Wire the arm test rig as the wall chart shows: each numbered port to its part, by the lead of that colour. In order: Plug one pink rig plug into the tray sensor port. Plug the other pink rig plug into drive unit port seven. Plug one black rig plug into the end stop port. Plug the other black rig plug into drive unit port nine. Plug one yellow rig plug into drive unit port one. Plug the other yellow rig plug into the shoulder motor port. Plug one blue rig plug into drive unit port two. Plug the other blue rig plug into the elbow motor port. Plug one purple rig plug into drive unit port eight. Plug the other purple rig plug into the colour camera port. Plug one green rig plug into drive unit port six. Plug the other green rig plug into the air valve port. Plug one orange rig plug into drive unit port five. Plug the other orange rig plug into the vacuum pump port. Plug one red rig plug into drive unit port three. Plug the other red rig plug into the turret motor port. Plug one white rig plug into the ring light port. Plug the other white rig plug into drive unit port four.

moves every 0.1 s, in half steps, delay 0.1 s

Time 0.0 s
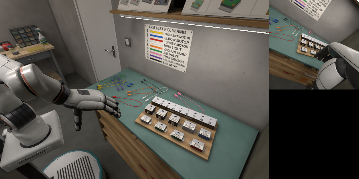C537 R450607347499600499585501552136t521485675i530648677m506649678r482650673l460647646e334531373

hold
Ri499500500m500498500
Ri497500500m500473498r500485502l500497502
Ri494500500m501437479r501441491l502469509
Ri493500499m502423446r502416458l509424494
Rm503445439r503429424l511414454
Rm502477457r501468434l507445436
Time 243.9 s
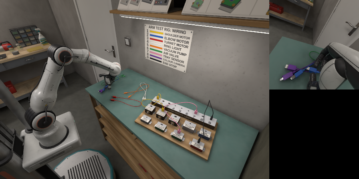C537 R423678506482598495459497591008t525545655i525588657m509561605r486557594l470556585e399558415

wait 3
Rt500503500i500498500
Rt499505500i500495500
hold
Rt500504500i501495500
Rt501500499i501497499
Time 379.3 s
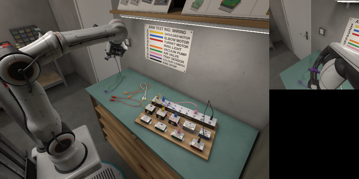C537 R449587461450585516530500596000t525552654i526580656m510564589r485561579l469559572e406538343

hold
hold
hold
R507498514
R516500535
R523502553502502499500
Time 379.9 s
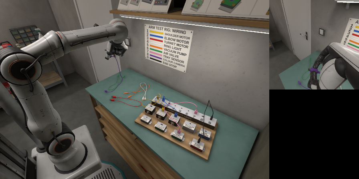C537 R450586464450585516530500595000t525552654i526580656m510564589r485561579l469559572e407538344

R528500567506504499500
R535500581513508495500t502511495i502490495
R542500593522514491500t502513494i502488494
R544500601533524485500t502516492i503486492
R545502603542530481500t502518492i503484491
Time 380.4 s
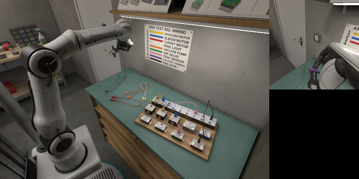C537 R460587487455585528535489593000t525552654i526580656m510564589r485561579l469559572e416540356

R549502603540528481500t503519490i504482489
R556502599531522486500t503520490i504481489
R570502599520516492500t503520489
R581502591513510495500
R599502570
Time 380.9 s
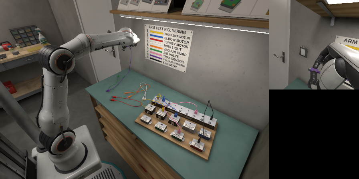C537 R477588517472579554547462580000t525552654i526580656m510564589r485561579l469559572e422545368

R614500542
R623498503506504499500
R621500469
R613496439506506499500
R602498422504508500500
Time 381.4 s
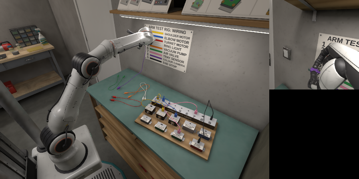C537 R508590521473578556548461578000t525552654i526580656m510564589r485561579l469559572e442560382

R594500408502514499500
R588502405502518499500t503519491i504482490
R584500402500522500500t503519490i504482489
R583504403498524501500t503520489i504481488
R583508403498524501500
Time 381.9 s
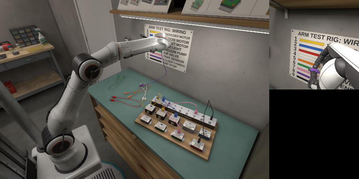C537 R534590497482577561560459569000t525552654i526580656m510564589r485561579l469559572e446557372

R583514405497524499500
R582520406496528502500
R580528407495532507500
R576536411489538517500
R571540420484542526500
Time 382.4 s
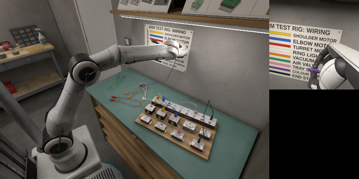C537 R558596471495578562578464551000t525552654i527580656m510564589r485561579l469559572e447554363

R571542425483542532500
R572546426482536534500
R574552421483528529500
R575556414486520521500
R566556410487510509500
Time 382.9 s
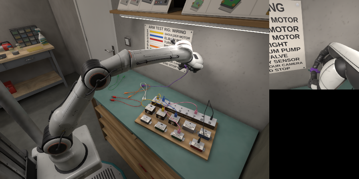C537 R578610450490584553597495525000t525552654i527580656m510564589r485561579l469559572e456560362

R559556406485504501500t503517491i503483490
R550554402477498494500t503516492i502484491
R541554402466494491500t503518491i503483490
R529548413454488486500t503520489i504481488
R519542425445484481500
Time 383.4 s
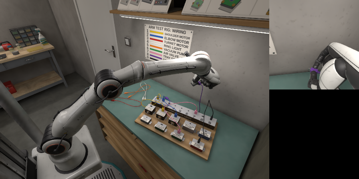C537 R593626422492594533597499526000t525552654i526580656m510564589r485561579l469559572e468570358

R509534439444480479500
R503526453443478478500
R501522463441482477500
R499522471442486476500
R498522474443488473500
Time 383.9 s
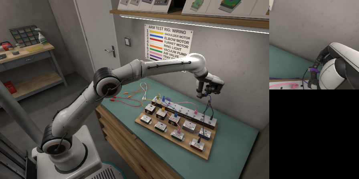C537 R597635404510598482590499543000t525552654i527580656m510564589r485561579l469559572e466569361

R497520472447490471500
R496518475451488471500
R496518479456482471500
R495516482461478473500
R495512487468476478500
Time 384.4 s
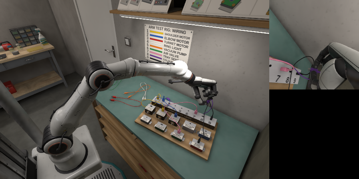C537 R598640395538575446583498555000t525552654i527580656m510564589r485561579l469559572e459563365

R494506492476474481500
R494506492482472482500t502519490i503481489
R494508492488474486500t502520490
R495510494493478490500t502521489i503480488
R495510496496478493500t503521489
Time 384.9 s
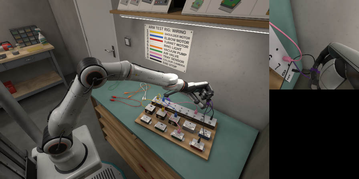C537 R599641393562557446567497574000t524552654i526580657m510564589r485561579l469559572e454558362

R496514497497480495500i504479488
R497532495498486496500t503519490i502481489
R498546496499492498500t503521489i502479487
R499542498499496498500
R499526498t504519490i504481489
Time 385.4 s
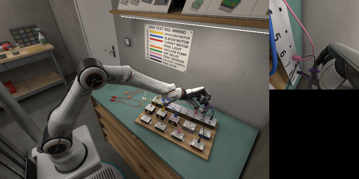C537 R598650393570554454556497582000t523553654i527580657m510564589r485561579l469559572e454558360

R497512499t503515493i501485492m500500499r500501499l500501499
Rt502510495i500489494m500500498r500501498
Rm500500499r500500499
Rt503510495l501499501
R499498498m500500501r500500501
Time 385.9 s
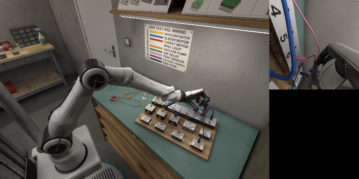C537 R598653393571554454556497583000t523552654i526580657m510564587r485562578l468560571e456559360

hold
R496508502
R491526509
R488532511
R490524507497500499500
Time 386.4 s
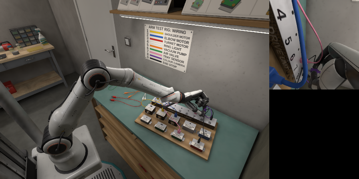C537 R597656395571554454556497583000t523552654i526580657m510564588r486562579l468559572e456560361

R495508503t502512495i502488494m500500501
Rt502510496i502489495
R499498498
hold
hold
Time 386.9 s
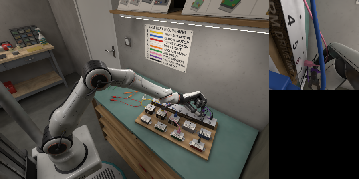C537 R597659396571553453556497583000t523552655i526579657m510564589r486562579l468559572e457561362

hold
R497498499
hold
R498498501
hold
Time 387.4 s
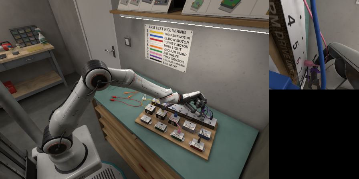C537 R596659396571553453556497583000t523552655i526579657m510564589r486562579l468559572e457561362

hold
hold
hold
hold
R497500499
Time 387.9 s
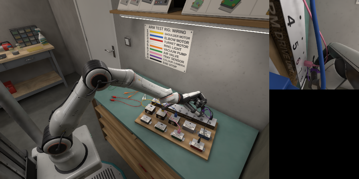C537 R597659396571553453556497583000t523552655i526579657m510564589r486562579l468559572e457561363

R497502499
R499504498
R499506498
R499508498
R497508499
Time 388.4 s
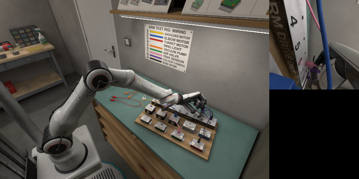C537 R597660396571553453556497583000t523552655i526579657m510564589r486562579l468559572e458562363

R499506498
R503502496
R505498493
R505498493
R505498493
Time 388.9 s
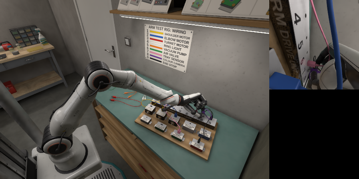C537 R597661395571553453556497583000t523552655i526579657m510564589r486562579l468559572e459562363

R505498493
R508496494
R508498494
R506498495
R505498493
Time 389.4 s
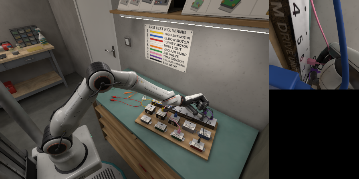C537 R600662393571553453556497583000t523552655i526579657m510564589r486562579l468559572e460563362

R507498492
R507498492
R503498494
R497496499
R493496504
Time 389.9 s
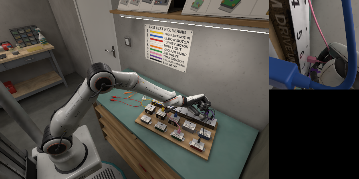C537 R601661392571553453556498583000t523552655i526579657m510564589r486562579l468559572e461564362

R489496506
R489498506
R489498506
R489498506
R491496505
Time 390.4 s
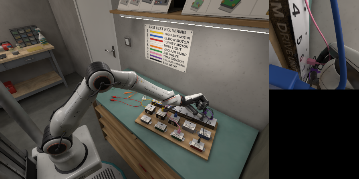C537 R599661394571553453556497583000t523552655i526579657m510564589r486562579l468559572e460563362

R495496503
hold
hold
hold
R499498498500498500500
hold
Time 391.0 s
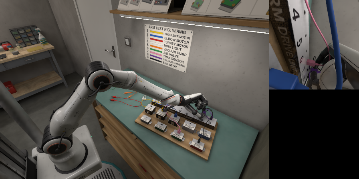C537 R598661394571553453556497583000t523552655i526579657m510564589r486562579l468559572e459563362

R499500498
R500502500
R500504500
R497504499
hold
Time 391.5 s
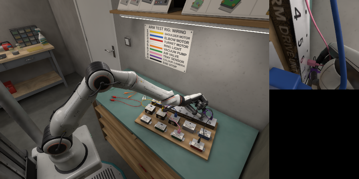C537 R599662395571553454555498583000t523552655i526579657m510564589r486562579l468559572e460563362

R497504499t502511495i502489494
R498504496t503513494i503487493
R498504496t503516492i503485491
R497506495t504518492i504483490
Rt504520490i503481488
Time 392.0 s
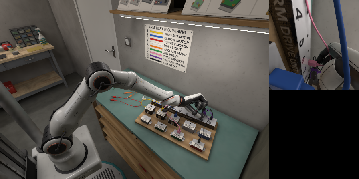C537 R598662394571553454556497583000t523552654i526579657m510564589r486562579l468559572e460563362

Rt504521489i501479487
R495506496i494482489
Ri499479487
Ri504478486
Rt507519490i505479487
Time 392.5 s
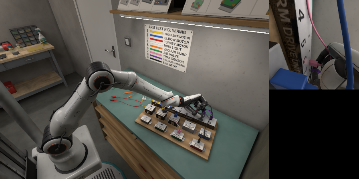C537 R598663394571553454556497583000t520553654i526580658m510564589r486562579l468559572e460563362

Rt507521489i504478486
hold
hold
R497498499
R497494499
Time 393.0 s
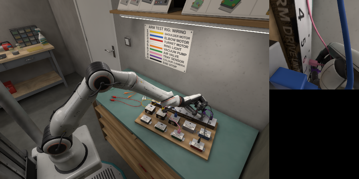C537 R598663394571553454556497583000t521553654i527580658m510564589r486562579l468559572e460563362

R497490499t506520490i503479487
R499488498t505515492i502483490m500500499r500500499l500501499
R500490500t505511495i501487493m500501498r500501498
R500492500t505510496i502488494m500500499r500500499
R497494499l501500500
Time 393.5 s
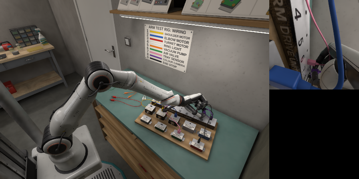C537 R598661394571553454555498583000t520553654i526580658m510565588r486562578l468560571e459562362

Rr500499501l501499501
hold
hold
R499498498
R501498497 B500501500
R504498495 B499503500
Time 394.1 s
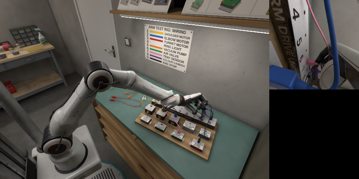C537 R598661394571553454555497583000t521552655i526579658m510564588r486561579l468559572e459562362

R506498495 B498504500
R505496493 B498505500
R508496489 B498506500
R511498490 B497507500
R514498488 B497508500
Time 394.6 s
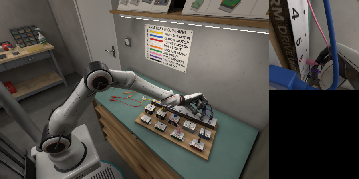C537 R598661394571553454556498583000t521552655i526579658m510564588r486561579l468559572e458563363

R513498486 B497509500
R515498485 B496510500
R517498485 B495511500
R519496484 B495513500
R520498483t505513494i502487492m500500501 B495513500
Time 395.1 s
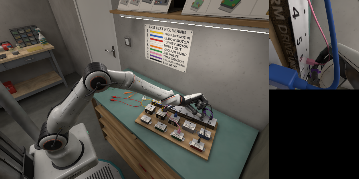C537 R598661394571553454556498583000t521552655i526579658m510564588r486561579l468559572e456565365

R522498482t505511495i502489493 B495514500
R521498480t505512495i502488493 B495514500
R524496481t505511495 B494515500
R523498479t504512495 B494515500
R523498479t505514494i503486492 B494515500
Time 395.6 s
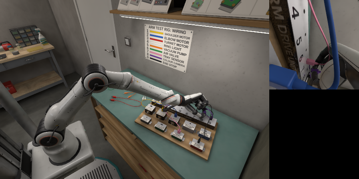C537 R598661394571553454556498583000t521552655i526579658m510564589r486561579l468559572e453568368

R526496480t505516492i503484490 B494515500
R526496480t505514494i502486492 B494515500
R524496481t505516493i502484491 B494515500
R524498481t505514494i502486492 B494516500
R523496479t505516493i501484491 B494516500
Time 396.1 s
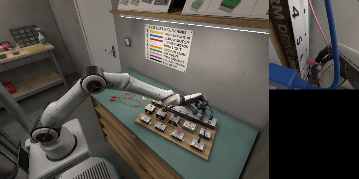C537 R599661394571553454556498583000t522553654i530579658m510564589r486561579l468559572e450572371

R523498479t505518491i500482489 B494515500
R524498481t505514493i502485491m500500499r499501499 B494514500
R522496482t505514493 B494514500
R520496483t505516492i503483490 B495513500
R519496485t505518491i503482489r500500501 B495512500
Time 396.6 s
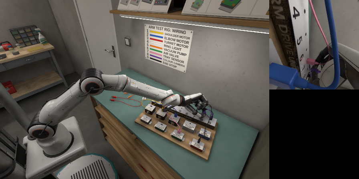C537 R598661394571553454556498583000t522553655i527579658m510565588r485562579l468559572e446576374

R518498486 B495512500
R516496487m499500501 B496511500
R516496487r500500499 B496510500
R514498488t505514494i503486492m500500499l501501499 B496509500
R512496489i503487493m500500499 B497508500
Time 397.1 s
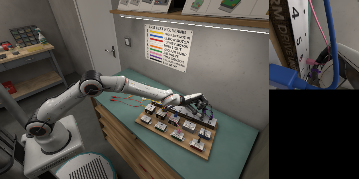C537 R598661394571553454556498583000t521552655i526579658m509564589r486561579l468559572e444580377

R510494493t504513494 B498507500
R508500494t504511495i502489494l500500501 B498506500
R506498495m500500501 B498505500
R503496496l501499501 B498503500
R501496497 B499502500
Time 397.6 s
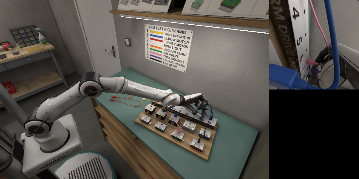C537 R598661394571553454556498583000t522552655i527579658m509564588r486562579l468560572e442583378

hold
hold
hold
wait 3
Re500506500
hold
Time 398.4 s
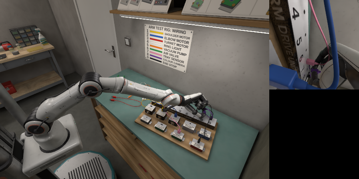C537 R598661394571553454556498583000t522552655i527579658m509564588r486561579l469559572e442583378

Re497510499
Re497512499
Re497512499
Re497510499
Re497510499
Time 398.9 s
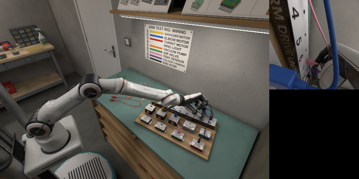C537 R598660394571553454556498583000t522552655i527579658m509564588r486561579l469559572e441585378

hold
hold
Re500504500
hold
hold
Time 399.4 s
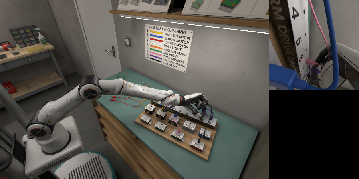C537 R598661394571553454556498583000t522552655i527579658m509564588r486561579l469559572e441586378

hold
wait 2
R499498498504500503500
R501496493505500506500
R502496490506500508500
R501494493506500508500
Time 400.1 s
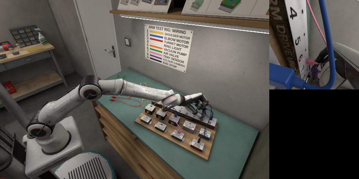C537 R598661394570556455556497583000t522552655i527579658m509564588r486561579l469559572e441587378

R503496496506502508500
R503496496505502506500
R502496495504502507500
R500494496504502507500
R499496498
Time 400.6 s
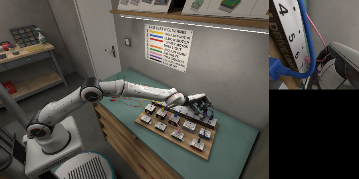C537 R599661392565563457557497582000t522552655i527579658m509564588r486561579l469559572e443589376

R497502499t504513495i502487493
Rt504511495i501489494
R497500499
R498500501
R498502501
